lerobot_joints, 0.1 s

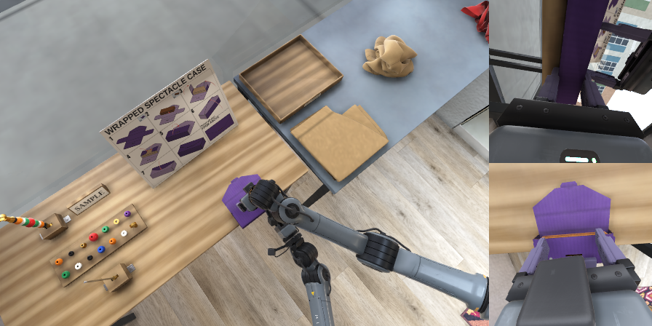R joints 63 -6 -9 43 9 -92 15, 754 -162 891, 24 -4 -97, -25 -97 -2, 88. L joints 43 -11 -75 48 40 -16 -51, 686 -176 842, 94 -33 0, 0 0 100, 40. Torso joints 310. Base. Camera 657 20 1872, 18 -27 -95, -83 -55 0
{"right_j1.pos": 62.8, "right_j2.pos": -6.1, "right_j3.pos": -9.1, "right_j4.pos": 42.7, "right_j5.pos": 9.5, "right_j6.pos": -92.5, "right_j7.pos": 15.1, "right_grip.pos": 93, "left_j1.pos": 42.9, "left_j2.pos": -11.1, "left_j3.pos": -74.9, "left_j4.pos": 48.1, "left_j5.pos": 39.7, "left_j6.pos": -15.6, "left_j7.pos": -50.6, "left_grip.pos": 43, "t1.pos": 310.5, "forward.pos": 0.0, "left.pos": 0.0, "turn_left.pos": 0.0}

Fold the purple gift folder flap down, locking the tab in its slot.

{"right_j1.pos": 59.4, "right_j2.pos": -5.0, "right_j3.pos": -6.0, "right_j4.pos": 49.3, "right_j5.pos": 6.6, "right_j6.pos": -91.8, "right_j7.pos": 10.6, "right_grip.pos": 51, "left_j1.pos": 43.4, "left_j2.pos": -7.3, "left_j3.pos": -75.0, "left_j4.pos": 52.3, "left_j5.pos": 35.1, "left_j6.pos": -13.9, "left_j7.pos": -49.0, "left_grip.pos": 32, "t1.pos": 310.6, "forward.pos": 0.1, "left.pos": 0.1, "turn_left.pos": 0.0}
